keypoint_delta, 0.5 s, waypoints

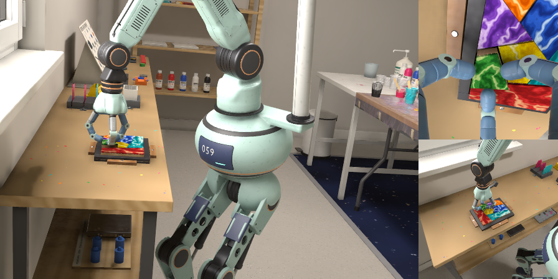R -245 466 1474, -1 100 -2, 99 1 -16, 30, tips 0 -24 133, 20 12 133, -19 11 133. Base. Camera 499, 3 28 96, 100 -10 0

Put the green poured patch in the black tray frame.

R501508500512501497483501502t500503499i496498498m504498498
